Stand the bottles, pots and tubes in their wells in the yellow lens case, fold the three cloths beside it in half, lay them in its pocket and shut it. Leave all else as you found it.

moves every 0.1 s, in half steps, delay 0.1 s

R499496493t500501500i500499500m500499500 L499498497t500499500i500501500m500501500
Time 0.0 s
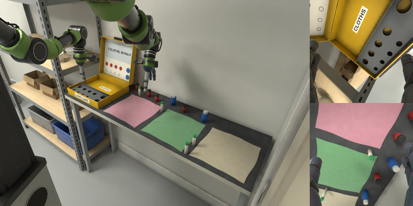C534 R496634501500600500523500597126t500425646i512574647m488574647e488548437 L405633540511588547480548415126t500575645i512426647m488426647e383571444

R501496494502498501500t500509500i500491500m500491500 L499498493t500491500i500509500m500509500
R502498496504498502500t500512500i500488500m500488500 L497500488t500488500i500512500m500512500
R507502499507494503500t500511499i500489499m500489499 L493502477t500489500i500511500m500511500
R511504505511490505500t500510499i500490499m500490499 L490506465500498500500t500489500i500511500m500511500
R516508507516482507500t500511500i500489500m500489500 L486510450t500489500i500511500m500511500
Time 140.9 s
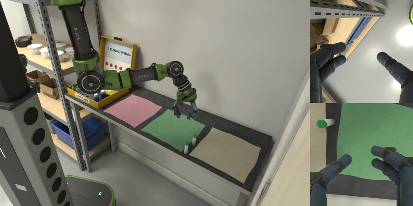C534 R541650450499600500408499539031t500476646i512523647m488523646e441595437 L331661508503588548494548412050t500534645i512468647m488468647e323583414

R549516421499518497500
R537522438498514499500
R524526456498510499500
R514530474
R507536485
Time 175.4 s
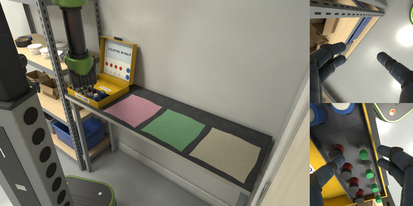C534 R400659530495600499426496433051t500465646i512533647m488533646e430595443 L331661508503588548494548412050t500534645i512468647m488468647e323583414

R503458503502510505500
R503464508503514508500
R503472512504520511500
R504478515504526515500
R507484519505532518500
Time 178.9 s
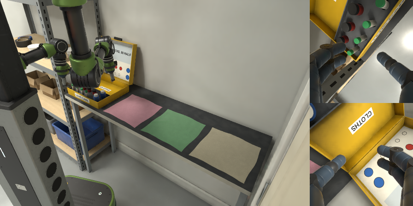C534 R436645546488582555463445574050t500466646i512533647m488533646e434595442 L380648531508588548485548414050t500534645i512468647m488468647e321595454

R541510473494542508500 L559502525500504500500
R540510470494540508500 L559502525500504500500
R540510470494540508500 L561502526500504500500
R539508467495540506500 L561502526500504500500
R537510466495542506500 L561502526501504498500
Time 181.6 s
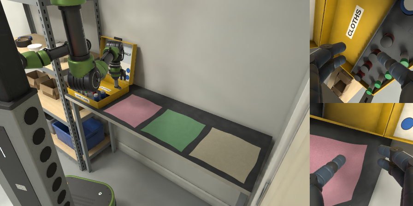C534 R453649532512587547521451585050t500466646i512533647m488533646e434595435 L407650544511587547480548415050t500534645i512468647m488468647e341593474

B500498486
B500496470
B501495454
B501494442
B501492434
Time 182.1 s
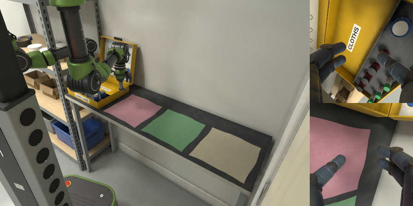C534 R465649523517587546529451582050t500466646i512533647m488533646e436595430 L420649540516587546471548417050t500534645i512468647m488468647e346593476

B501492431
B501492432
B501493438
B500494448
B500496463
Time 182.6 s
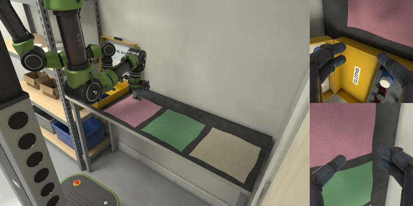C534 R489650498527587541548451573050t500466646i512533647m488533646e439595415 L450650525526587541452548427050t500534645i512468647m488468647e362593481

B500498479
hold
hold
hold
hold
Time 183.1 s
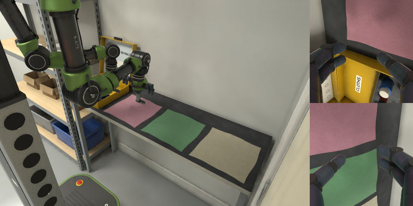C534 R493649492529587539552451570050t500466646i512533647m488533646e439595410 L455650521528587539448548429050t500534645i512468647m488468647e367593482

hold
hold
R498502499 L498502499
R497506501497500501500 L497506501497500501500
R497514501497500503500 L497514501497500503500
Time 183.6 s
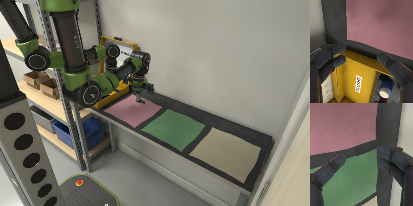C534 R493650492529587539552452570050t500466646i512533647m488533646e439595411 L455650521528587539448548429050t500534645i512468647m488468647e367593482

R497520501493500506500 L497520501493500506500
R499530502490500507500 L497530501490500507500
R498536504487498509500 L497538501488500508500
R500544504486498511500 L497544501484500510500
R498548504483498512500 L497548503483500512500
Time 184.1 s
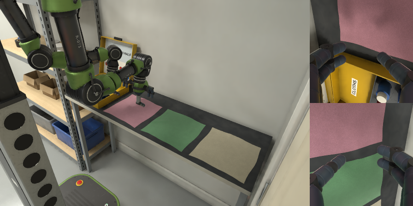C534 R493655492525591534553458573050t500466646i512533647m488533646e441595414 L455655521525591534447542427050t500534645i512468647m488468647e370593483

R498548504483500514500 L498548504481500513500
R499546502481500513500 L497548501481500513500
R499544502481500513500 L499544502481500513500
R499540502480500515500 L499540502481500513500
R499538502480500515500 L499538502480500515500
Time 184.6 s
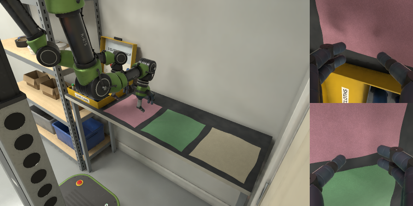C534 R493665493516596522556473578050t500466646i512533647m488533646e446594422 L455666521516596522443527422050t500534645i512468647m488468647e377590488

R499534502480500515500 L499534502480500515500
R500530500481500513500 L499530502481500513500
R500526500483500514500 L500526500481500513500
R500522500483500512500 L500522500483500512500
R500518500486500511500 L500518500486500511500
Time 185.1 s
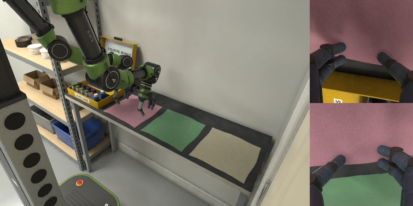C534 R493672493506599508558490581050t500466646i512533647m488533646e453591432 L455673522506599508441510420050t500534645i512468647m488468647e388585494

R498514499488500508500 L498514499488500508500
R498510499490500507500 L498510499490500507500
R498506499493500506500 L498506499493500506500
hold
R498502499 L498500499497500501500
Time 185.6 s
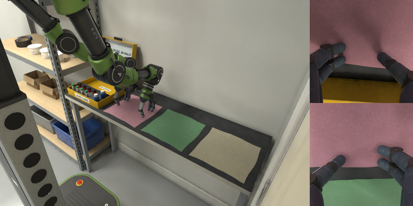C534 R493675493500600501559499581050t500466646i512533647m488533646e458588439 L455675522500600501441501419050t500534645i512468647m488468647e397579500

hold
hold
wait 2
R498500499
R498502499 L498502499
R498504499 L496504498
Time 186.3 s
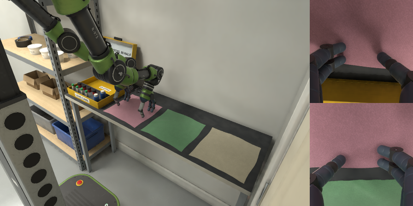C534 R493676493500600500559500581050t500466646i512533647m488533646e458588440 L455676522500600500441500419050t500534645i512468647m488468647e398578501

R498504499 L496506498
R498504499 L498506499
R498506499 L498504499
R498506499 L498504499
R498506499 L496506498i500499500m500499500
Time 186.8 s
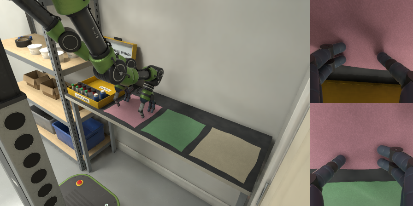C534 R493677493500600500559500581050t500466646i512533647m488533646e459588441 L455677522500600500441500419050t500534645i512468647m488468647e399577501

Rt500500499
L496504498
hold
Lm500498500
Li500498500
Rm500501501
Rt500501501 Lm500498501
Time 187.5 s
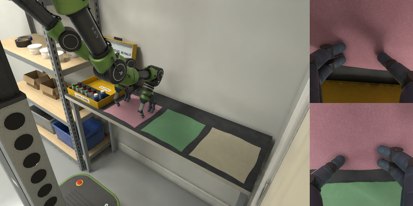C534 R493677493500600501559499581050t500465645i512533646m488533646e459587441 L455677522500600500441500419050t500534645i512467646m488467646e400576502

hold
Rt500505500i500496500m500496500 Lt500495501i500504501m500504501
R498504499t500505500i500495500m500495500 Lt500495500
Li500505500m500505500
Rt500501500i500495500m500495500 L496504498t500500499i500506500m500506500
Rt500499500i500495500m500495500 Lt500502500
Ri500495500 L495502496i500506500m500505500
Ri500495500m500495500 Li500506500m500506500
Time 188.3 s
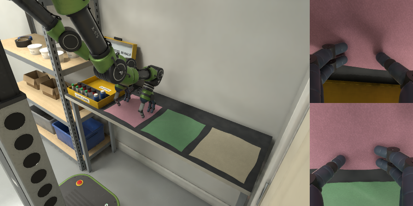C534 R493677493500600500559500581047t500465646i512528647m488530647e459587441 L455677522501600501441501419045t500533645i512471647m488471647e400576502

Ri500495500m500495500 Li500506500
Ri500495500m500495500 L492504494i500507499m500506499
Ri500494500m500495500 Li500502499m500506500
Rm500494500 Lm500505500
R494504493497500501500i500499500m500494500 L494504495m500505500
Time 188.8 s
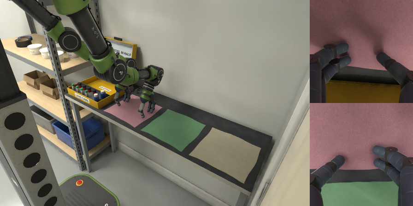C534 R494677494500600501559499581044t500464646i512526647m488526647e459587441 L455677522501600501441501419041t500533645i512472647m488477647e399577502

Rm500494500 Li500501500m500506500
Rm500494500 Lt500496499i500503499m500504499
Ri500498499m500498499 Lt500487497i500509498m500510497
Rt500509499i500492498m500492498 Lt500480494i500515496m500516494
Rt500517496i500486496m500486495 Lt500480494i500515496m500518494
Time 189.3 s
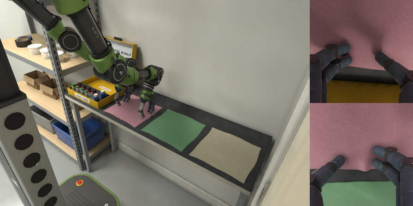C534 R494677494500600501559499581042t500465646i512525647m488524647e459588441 L455677522501600501441501419033t500528644i512476646m488479646e399576502

R495504496t500505500i500496500m500499500 Lt500486496i500513497m500514496
R500496500500500500500t500503501i500498501 Lt500505505i500498503m500496504
Rt500496502i500499502 Lt500507506i500497504m500495505
Ri500497501 Lt500505505i500498503m500497504
Ri500496500 Lt500500502i500501502m500501502
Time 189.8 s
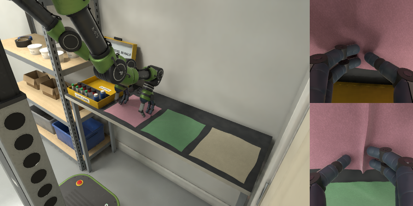C534 R493677493500600500559500581027t500474645i512517646m488521646e459587441 L455677522500600500441500419007t500514643i512488645m488492645e400576502

Ri500495500 Lt500498501i500502501m500502501
R498500499i500495500 L496502498t500497501i500503501m500503501
Ri500495500 Lt500496500i500504500m500504500
Ri500495500 Lt500501500i500505500m500505500
Ri500495500 Lt500501500i500506500m500506500
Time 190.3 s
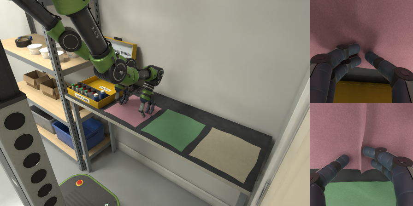C534 R493677493500600500559500581027t500472646i512510647m488522647e459587441 L455677522500600500441500419005t500514646i512491647m488493647e400576502

Ri500495500 Li500505500m500501500
Ri500495500 Li500506500
Ri500494500 Lt500494498i500504498m500506498
Rt500502499i500498499m500498499 Lt500486494i500510495m500512495
Rt500511497i500493496m500492498 Lt500480490i500515492m500517492
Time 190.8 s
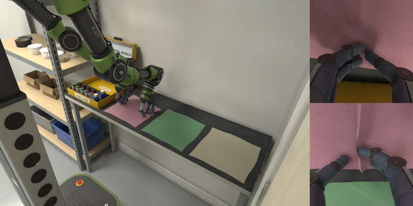C534 R494677493500600500559500581024t500472646i512504647m488522647e459587441 L455677522500600500441500419000t500513645i512497647m488497647e400576502

Rt500519494i500488493m500486496 Lt500483491i500513493m500515492
R498498499t500520493i500486493m500484495 Lt500486493
Rt500515495i500489495m500487496 Lm500513493
Ri500489496m500492497
Rt500509497m500495499
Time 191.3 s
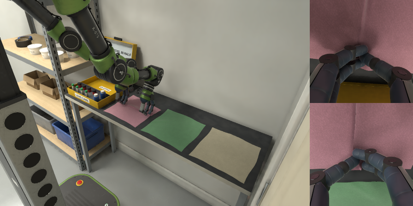C534 R493677493500600500559500581000t500489640i512495643m488506642e459587441 L455677522500600500441500419000t500506642i512501644m488502645e400576502

Rt500510497m500496500
Rt500510496
Rt500511495m500496499
Rt500511495m500495498
hold
Rt500511495
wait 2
Rt500511495
hold
R498498499501500498500 L496498498503500499500
R498496499503500497500i500489494 L496496498
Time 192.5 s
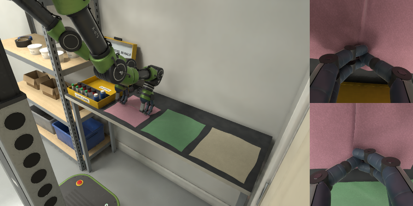C534 R493677493500600500559500581000t500492641i512495644m488500642e459587441 L455677522500600500441500419000t500506642i512501644m488502645e400576502

R498492499504500495500 L496492498503500497500
R496488498507500494500 L496486498507500494500
R496484498509500495500 L496482498508500493500
R497482497510500493500 L497480497510500492500i500511494
R499480497510500492500 L497478497510500492500
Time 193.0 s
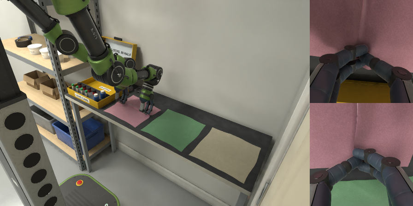C534 R493675493503600503558496581000t500492641i512495644m488500642e457589438 L455676522502600503441504419000t500506642i512501644m488502645e395580499

R497480497510500492500 L497478497510500492500
R496482498510500493500 L498478499510500493500m500510494
R496486498509500495500t500496504i500505502m500505505 L496482498509500495500
R498490499
Rt500498503i500508502m500503504 Lt500490495i500508495m500507495
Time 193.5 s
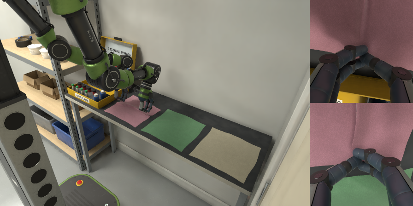C534 R493672493507599510558487580000t500491642i512496645m488501643e453591432 L455672522507599510441513420000t500506642i512501644m488502645e388585494

Rt500502501m500500501 Lt500497499i500503498m500502498
Rt500504500 Lt500503502i500498501m500497501
Rt500501500i500506500m500504500 Lt500505502i500497501m500497501
Rt500491500i500514500m500513500 Lt500508502i500492502m500492502
Rt500482500i500520500m500520500 Lt500520503i500478503m500477503
